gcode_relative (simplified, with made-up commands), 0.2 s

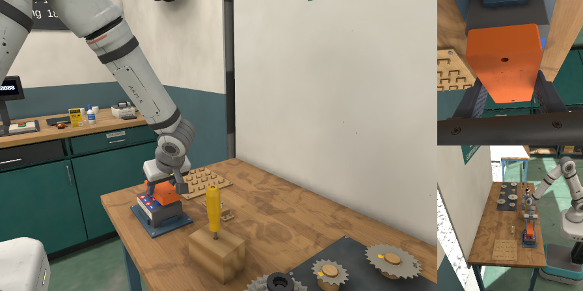R 449 262 106, -9 61 -79, -99 -17 -1, 52. Camera 319 -433 446, 39 87 -31, 91 -42 -3

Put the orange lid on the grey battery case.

G91 G1 X-4.1 Y17.9 Z0.1 A0.0 B0.0 C0.0 S42.4
